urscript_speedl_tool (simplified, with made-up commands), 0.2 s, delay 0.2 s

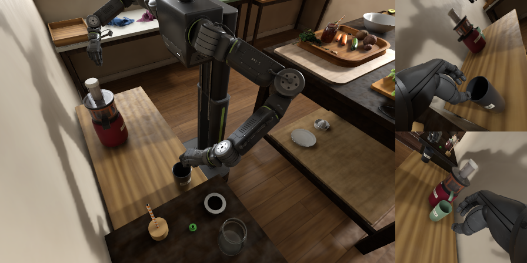R -526 591 1062, 1 98 -18, 8 -18 -98, 24, tips 12 21 105, 20 58 105, 5 58 105, -8 33 56, -18 33 50. L -28 695 478, -26 96 9, 91 27 -32, 24, tips 13 -21 104, 20 -58 105, 5 -57 105, -8 -34 55, -18 -33 50. Base. Camera 887, 0 73 68, 100 0 0

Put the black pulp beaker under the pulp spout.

right: speedl(in_tool([0.006, -0.069, -0.106, 0.05, -0.04, 0.19]), a=5)
right: rq_move(178)
right: set_thumb([0.000, 0.000, 0.000])
right: set_index([0.000, 0.000, 0.000])
right: set_middle([0.000, 0.000, 0.000])
right: set_ring([0.000, 0.000, 0.000])
right: set_little([0.000, 0.000, 0.000])
left: speedl(in_tool([0.000, 0.000, 0.000, 0.00, 0.00, 0.00]), a=5)
left: rq_move(179)
left: set_thumb([0.000, 0.000, 0.000])
left: set_index([0.000, 0.000, 0.000])
left: set_middle([0.000, 0.000, 0.000])
left: set_ring([0.000, 0.000, 0.000])
left: set_little([0.000, 0.000, 0.000])
set_base([0.000, 0.000, 0.00])
